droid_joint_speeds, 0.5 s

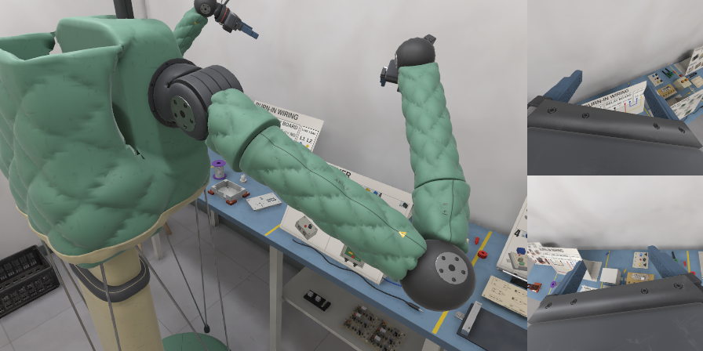R joints 7 65 17 132 -108 69 23, 650 -443 566, 77 33 -55, 30 -94 -14, 110. L joints 50 47 -18 128 -118 83 16, 728 241 657, 74 -45 -51, -56 -82 -9, 110. Torso joints 867. Base. Camera -373 -815 840, 65 59 -49, 67 -74 -1

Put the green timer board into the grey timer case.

[0.34, 0.03, -0.62, -0.27, 0.07, -0.17, -0.09, 0.00, -0.01, 0.00, 0.00, 0.00, 0.00, 0.00, 0.00, 0.00, 0.003, 0.000, 0.000, 0.000]
